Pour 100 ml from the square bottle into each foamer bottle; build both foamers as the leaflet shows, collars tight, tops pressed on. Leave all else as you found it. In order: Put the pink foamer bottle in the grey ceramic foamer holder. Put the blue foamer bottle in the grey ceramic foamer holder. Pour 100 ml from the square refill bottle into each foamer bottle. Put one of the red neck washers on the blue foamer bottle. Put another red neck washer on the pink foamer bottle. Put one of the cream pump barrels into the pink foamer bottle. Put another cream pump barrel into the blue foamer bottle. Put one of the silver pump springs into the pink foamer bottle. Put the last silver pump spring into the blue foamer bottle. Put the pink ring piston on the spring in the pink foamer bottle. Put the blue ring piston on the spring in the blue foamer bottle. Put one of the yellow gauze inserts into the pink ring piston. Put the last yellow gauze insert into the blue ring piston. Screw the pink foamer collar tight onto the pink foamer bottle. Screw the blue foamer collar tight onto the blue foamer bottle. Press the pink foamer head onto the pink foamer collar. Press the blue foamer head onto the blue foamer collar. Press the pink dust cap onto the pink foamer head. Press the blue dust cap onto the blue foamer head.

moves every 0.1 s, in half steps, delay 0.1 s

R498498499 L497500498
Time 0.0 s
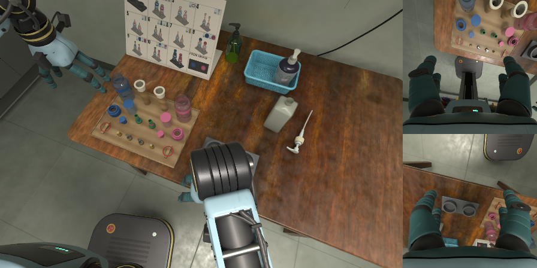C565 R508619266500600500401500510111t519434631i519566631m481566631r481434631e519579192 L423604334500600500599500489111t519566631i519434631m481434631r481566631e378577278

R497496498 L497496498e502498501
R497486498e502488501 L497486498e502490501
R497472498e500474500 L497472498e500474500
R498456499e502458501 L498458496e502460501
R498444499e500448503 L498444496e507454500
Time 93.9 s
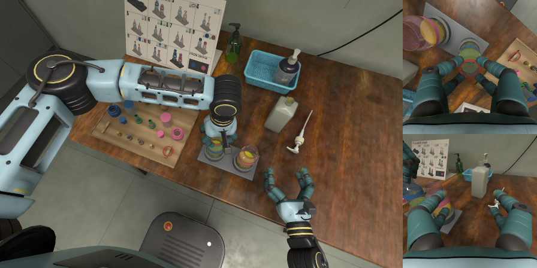C565 R562645279498511599600501502081t518451631i519549631m481549631r481451631e551618149 L514641310500600501401500485021t519519631i519481631m481482631r481518631e438576308

R424502414508506500500 Lt500505500i500495500m500495500r500505500
R429498440504506501500 Lt500508500i500492500m500492500r500508500
R442496461 Lt500505500i500494500m500493500
R463496480502502499500 Li500497500m500496500r500504500
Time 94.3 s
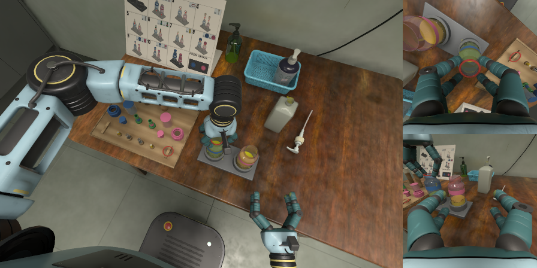C565 R550645265501507600600500499081t518451631i519549631m481549631r481451631e531610142 L514641310500600501401500485034t519525631i519475631m481476631r481524631e438576308

hold
hold
L499496498
L498476499
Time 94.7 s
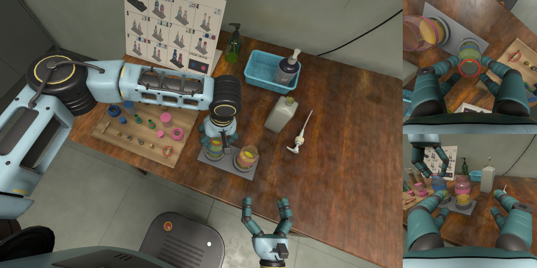C565 R547645264502507600600500498081t518451631i519549631m481549631r481451631e528609141 L514641310500600501401500485036t519526631i519474631m481473631r481527631e438576308

L493456498t500501500i500499500
L477448499500506500500
R498498499 L456458501500514500500t500501500i500498500m500499500r500501500
L429490501500524500500t500501500i500499500
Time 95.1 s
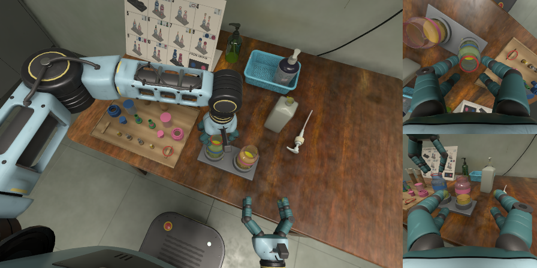C565 R547645264502507600600500498081t518451631i519549631m481549631r481451631e528609141 L512635310500600501401500486038t519527631i519473631m481473631r481527631e435573309

R498498499 L408522501500532500500t500502500i500498500m500498500r500502500
L396546500498536501500
L389556500499538502500t500502500i500498500m500498500r500502500e401514497
L387560501499538502500r500502500
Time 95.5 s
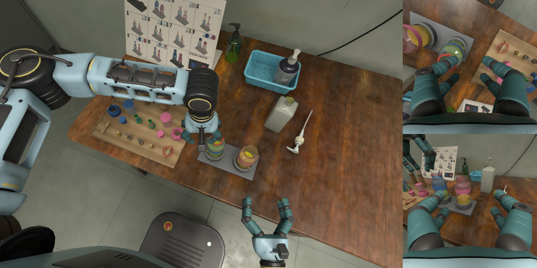C565 R547645264502507600600500498081t518451631i519549631m481549631r481451631e528609141 L497638310501600501400501505041t519529631i519471631m481472631r481528631e419575309

L389558500499540502500t500502500i500498500m500498500r500502500
L397560498498538501500r500502500
L408564499498536501500
L431568500500526500500
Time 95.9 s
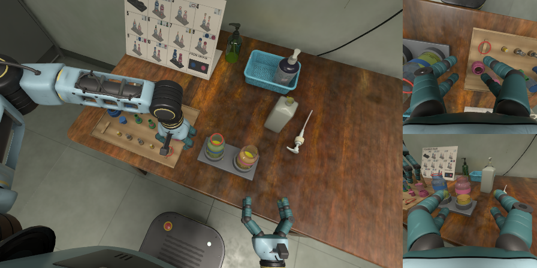C565 R547645264502507600600500498081t518451631i519549631m481549631r481451631e529610141 L479649311501600500404500527044t519531631i519470631m481470631r481530631e403578306

L454568499501514502500
L477564499
L491554498
L498534499
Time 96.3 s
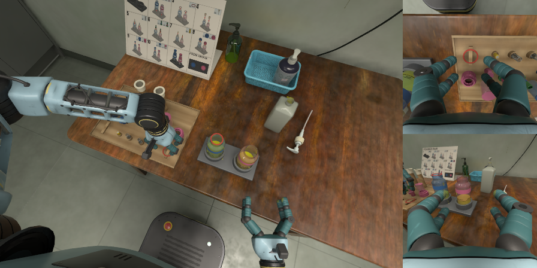C565 R547645264502507600600500498081t518451631i519549631m481549631r481451631e528610141 L471660311500600500407500536045t519531631i519470631m481470631r481531631e399583304

L499516498500500500500
hold
hold
hold
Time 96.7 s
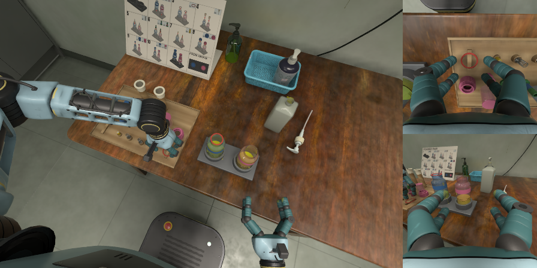C565 R547645264502507600600500498081t518451631i519549631m481549631r481451631e528610141 L471663311500600500407500536045t519531631i519470631m481470631r481531631e399584304

hold
hold
hold
hold
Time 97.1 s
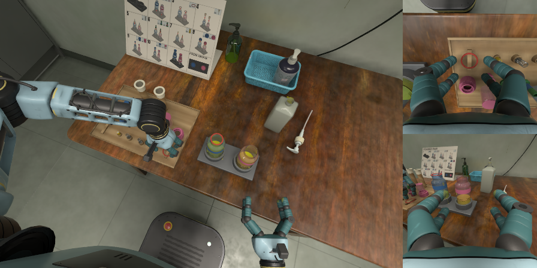C565 R547645264502507600600500498081t518451631i519549631m481549631r481451631e528610141 L471663311500600500407500536045t519531631i519470631m481470631r481531631e399584304

R499500498 L501498498
hold
hold
R499500498
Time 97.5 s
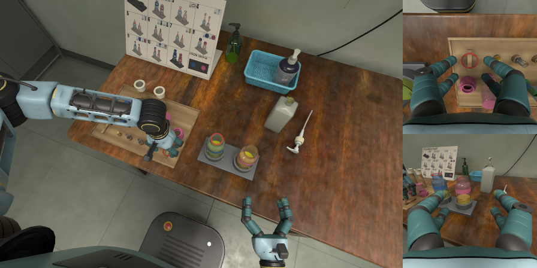C565 R547645264502507600600500498081t518451631i519549631m481549631r481451631e528610141 L471663311500600500407500536045t519531631i519470631m481470631r481531631e400584304

hold
hold
L500512500t500498500i500503500m500503500r500496499
L500524500t500496499i500507499m500507499r500492498
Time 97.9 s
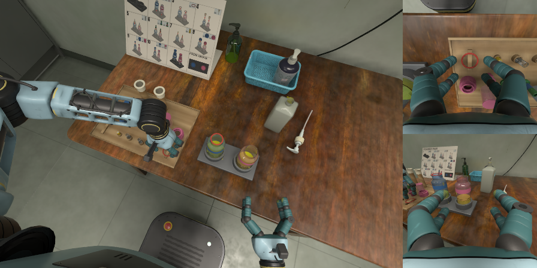C565 R547645264502507600600500498081t518451631i519549631m481549631r481451631e528610141 L471663311500600500407500536045t519531631i519470631m481470631r481531631e400584304

L500534500t500499500i500502500m500502500r500497500e509508502
L501536498t500496500i500506499m500506499r500494499
L499534498t500500501i500501500m500501500r500500501
L501532498t500496499i500507499m500506499r500494499
